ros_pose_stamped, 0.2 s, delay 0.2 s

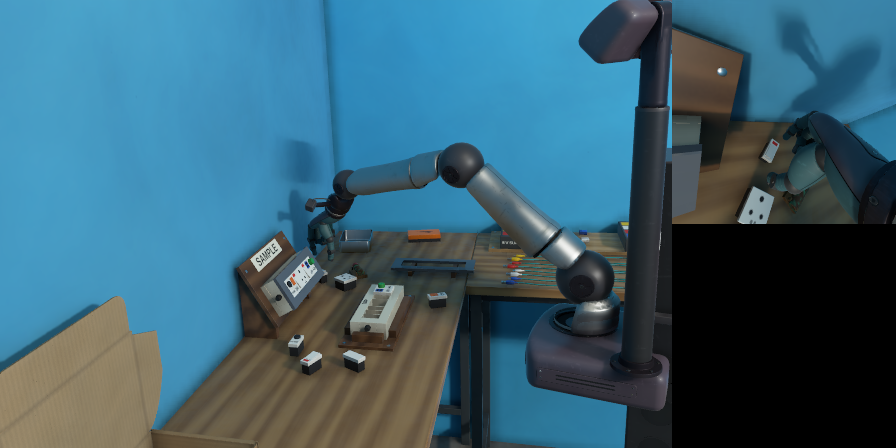R 764 -88 889, -1 0 -100, 93 -37 -1, 38, tips 15 10 124, 15 83 126, 6 43 74, -10 40 66, -22 39 60. Base. Camera -152 1365 1465, 49 -83 -28, -87 -49 -7
pose: {position: {x: 0.7635, y: -0.0883, z: 0.8893}, orientation: {x: -0.829, y: -0.559, z: 0.002, w: 0.004}}
gripper: {position: 0.0379}
thumb: {thumb_x: 0.0151, thumb_y: 0.0104, thumb_z: 0.1245}
index: {index_x: 0.0148, index_y: 0.0831, index_z: 0.1257}
middle: {middle_x: 0.0063, middle_y: 0.0434, middle_z: 0.0738}
ring: {ring_x: -0.0098, ring_y: 0.0400, ring_z: 0.0665}
little: {little_x: -0.0215, little_y: 0.0389, little_z: 0.0600}
base: {forward: 0.0000, left: 0.0000, turn_left: 0.000}

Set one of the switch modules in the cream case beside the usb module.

pose: {position: {x: 0.7823, y: -0.0996, z: 0.8719}, orientation: {x: -0.846, y: -0.533, z: -0.001, w: 0.000}}
gripper: {position: 0.0377}
thumb: {thumb_x: 0.0146, thumb_y: 0.0104, thumb_z: 0.1246}
index: {index_x: 0.0148, index_y: 0.0833, index_z: 0.1257}
middle: {middle_x: 0.0063, middle_y: 0.0441, middle_z: 0.0733}
ring: {ring_x: -0.0098, ring_y: 0.0400, ring_z: 0.0666}
little: {little_x: -0.0214, little_y: 0.0390, little_z: 0.0601}
base: {forward: -0.0001, left: -0.0001, turn_left: 0.000}
